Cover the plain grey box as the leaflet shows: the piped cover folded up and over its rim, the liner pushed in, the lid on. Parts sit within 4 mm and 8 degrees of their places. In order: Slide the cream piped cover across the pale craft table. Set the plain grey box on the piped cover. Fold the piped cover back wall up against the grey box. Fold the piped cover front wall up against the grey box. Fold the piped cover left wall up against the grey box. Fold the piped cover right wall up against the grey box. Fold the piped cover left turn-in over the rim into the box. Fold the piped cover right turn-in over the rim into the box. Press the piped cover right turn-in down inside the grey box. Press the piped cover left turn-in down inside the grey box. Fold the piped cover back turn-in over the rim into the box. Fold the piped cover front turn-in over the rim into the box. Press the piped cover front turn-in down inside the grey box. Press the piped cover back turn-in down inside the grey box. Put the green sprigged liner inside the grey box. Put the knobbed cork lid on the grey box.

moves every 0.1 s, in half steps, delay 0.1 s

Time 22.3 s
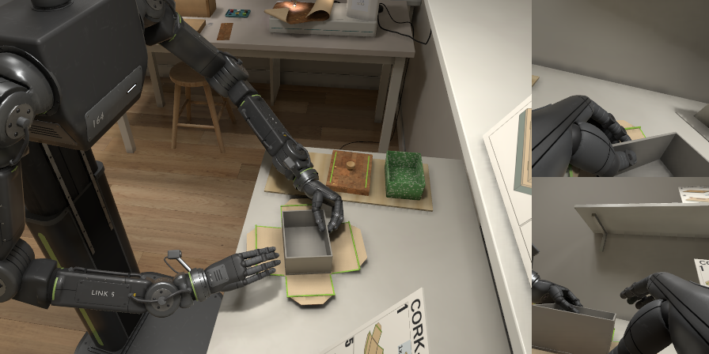C541 R491687396567548556567427483081t513490603i517588605m503590605r489590602l477588586e377659373 L531691422491547412401505513007t514472604i517452605m504453605r489456602l477456592e470645519

Lt499507500m500496500r501494499
Lt499505499l500496500
Lt499503500
Lt499501500
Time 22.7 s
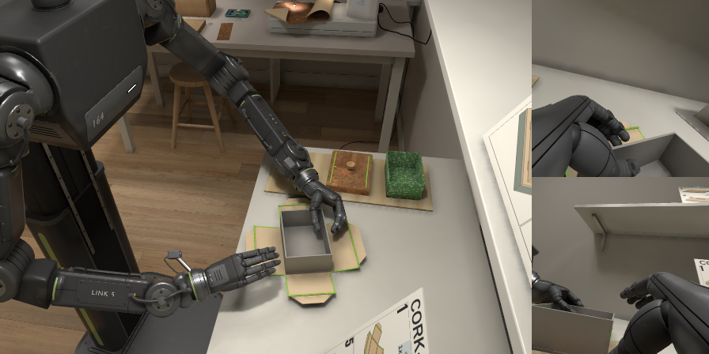C541 R491687396567548556567427483081t513490603i517588605m503590605r489590602l477588586e377659373 L531691422491547412401505513022t513481604i517446605m504446605r489445602l477446592e470645519

Ll500499500
Lt499499500
Lt499498500
Lt500497500
L498494501
L500468500t500498500
L502442503499502498500t500503500i500495500m500495500r500495500l500495500
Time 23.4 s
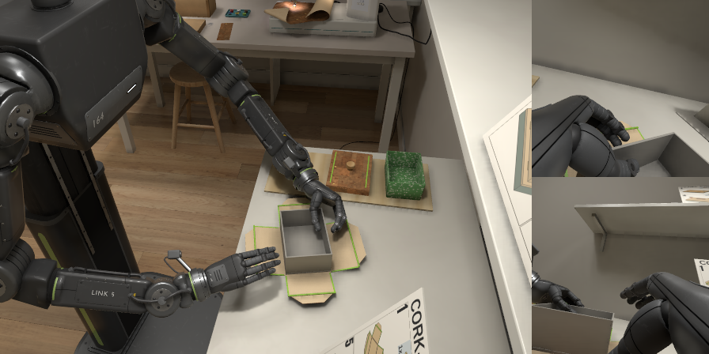C541 R491687396567548556567427483081t513490603i517588605m503590605r489590602l477588586e377659373 L531691422491547412401505513021t512479604i517446605m504446605r490445602l477443592e470645519

R498494501 L518430515498504490500t500509500i500489500m500489500r500490500l500489500
R497490500500498500500 L538438527495506482500t500515500i500485500m500485500r500485500l500485500
R499486498500496500500 L567470543493510469500t500517500i500483500m500483500r500483500l500484499
R499482498500494500500e503496483 L590506554494510463500t500518500i500483500m500483500r500483500l500485497e489532456
